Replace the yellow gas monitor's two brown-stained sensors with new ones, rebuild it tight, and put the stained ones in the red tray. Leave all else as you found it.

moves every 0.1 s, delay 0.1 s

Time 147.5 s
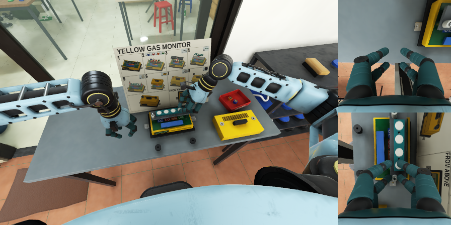C556 R519610332456589492482500598009t519487631i519512631m481513631r481487631e607562293 L460606304500600500598500518023t519519631i519481631m481481631r481520631e391544271 E489556

R500503499
hold
hold
Rt500495500i500505500m500501498r500500498
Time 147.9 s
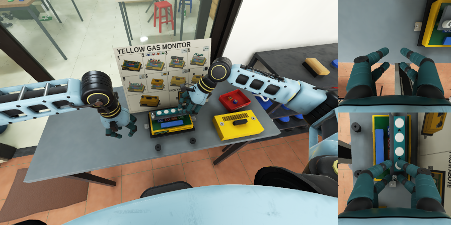C556 R519611332456589492482500598009t519487631i519512631m481513631r481487632e607562293 L460606304500600500598500518023t519519631i519481631m481481631r481520631e391544271 E489556

Rt500489500i500511500m500508499r500493499
Ri500510500m500509499r500491499
Rm500509500r500491500
hold
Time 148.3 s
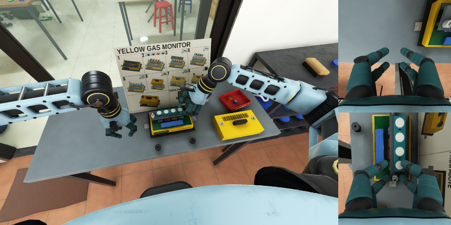C556 R519612332456589492482500598027t519478631i519521631m481519630r481481631e607562293 L460606304500600500598500518023t519519631i519481631m481481631r481520631e391544271 E489556

Rm500503501
Rm500501501
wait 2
R500499499
R500497499
R500493499
R500487499
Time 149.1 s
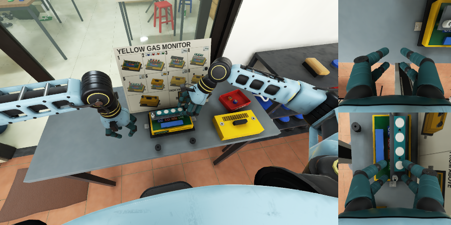C556 R519611332456589492482500598030t519477631i519523631m481523631r481477631e607562293 L460606304500600500598500518023t519519631i519481631m481481631r481520631e391544271 E489556

R503479498
R508473497500500499500
R519477495501500496500
R532486493501500493500
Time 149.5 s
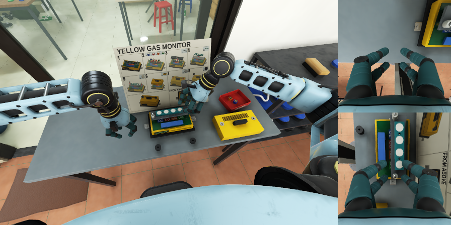C556 R520606331456589492482500598030t519477631i519523631m481523631r481477631e608560292 L460606304500600500598500518023t519519631i519481631m481481631r481520631e391544271 E489556

R547497490502500490500
R557502489502500488500
R563506487502499486500
R565506487502499485500
